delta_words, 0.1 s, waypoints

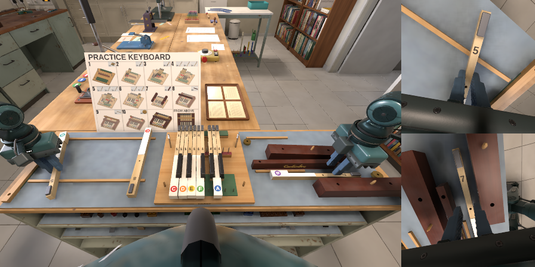R 393 419 285, 0 100 0, 0 0 -100, 21. L -455 449 304, 0 100 0, -93 0 -37, 11. Base. Head 0 45. Camera 489, 0 70 71, 100 0 0

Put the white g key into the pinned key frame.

R down 1 L up 6 cw 1 close 11 B500500500 E504498
